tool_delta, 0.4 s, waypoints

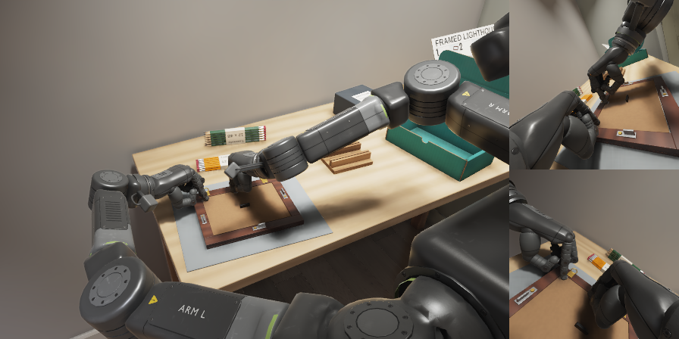R -63 578 702, -27 96 12, -46 -24 86, 0, tips 21 44 80, 17 48 124, 7 44 75, -10 40 66, -22 39 60. L -137 585 675, 51 84 20, -52 48 -71, 0, tips 21 -44 80, 16 -52 126, 6 -44 74, -10 -40 66, -23 -39 60. Base. Camera 608, -1 60 80, 100 2 0

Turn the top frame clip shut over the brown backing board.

R492496499500500500500t500500500i500501500m500500500r500500501l500500500 L496508514497500498500t500500500i501506498m500500500r500500500l500501501 B500500500
